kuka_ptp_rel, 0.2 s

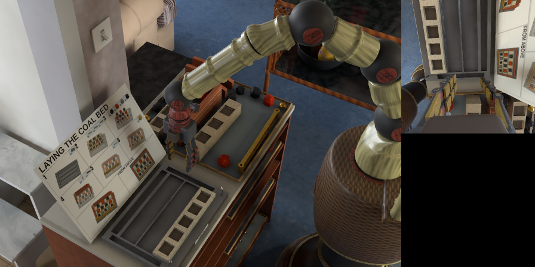R joints -13 25 26 83 0 46 -63, 641 144 114, 0 0 -100, 97 -25 0, 63. Torso joints 219. Base. Camera 297 1135 1369, 18 -65 -73, -96 -28 1

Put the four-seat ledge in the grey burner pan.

PTP_REL {A1 4.03, A2 0.69, A3 -0.86, A4 -1.50, A5 0.01, A6 1.66, A7 -4.05}
